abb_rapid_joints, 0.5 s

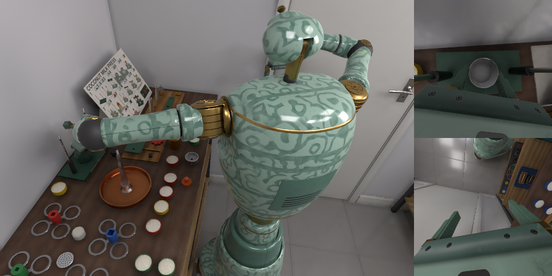R joints 107 48 -88 117 -118 118 -150, 404 -198 283, 0 0 -100, 0 100 0, 110. L joints 67 90 -94 85 73 -45 -104, 388 685 62, 33 37 -87, 74 -67 0, 57. Torso joints 381. Base. Camera -535 432 892, 71 -23 -67, -28 -96 4
T_ROB_R: MoveAbsJ [106.6,48.4,-88.4,117.0,-118.0,117.7,-150.3], vmax, fine, tool0;
T_ROB_R: g_MoveTo 110.0;
T_ROB_L: MoveAbsJ [66.9,89.7,-94.3,84.7,72.8,-45.4,-104.2], vmax, fine, tool0;
T_ROB_L: g_MoveTo 57.2;
Set_torso [380.7];
Set_base [0.0,0.0,0.0];

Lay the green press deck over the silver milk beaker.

T_ROB_L: MoveAbsJ [66.8,89.7,-94.3,84.7,72.6,-45.3,-104.0], vmax, fine, tool0;
T_ROB_L: g_MoveTo 69.2;
